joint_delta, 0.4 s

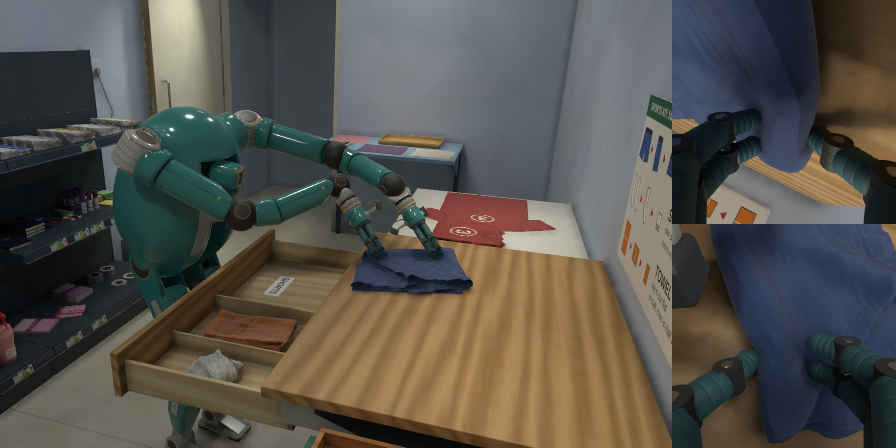R joints 74 -7 -33 60 -6 -85 118, 637 94 887, 68 -10 -73, 26 -89 36, 34, tips 0 -26 145, 12 24 146, -12 25 147. L joints 83 40 -63 56 56 -46 -25, 773 181 889, 68 -11 -73, -25 89 -37, 32, tips 0 25 146, 12 -25 147, -12 -23 147. Torso joints 458. Base. Camera 1216 -1248 1476, -45 83 -33, 87 49 3

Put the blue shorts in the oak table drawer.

R505500501486497504501466t500527489i500479493m500478493 L500490503482505514488468t500474490i500520493m500520493 B500500500
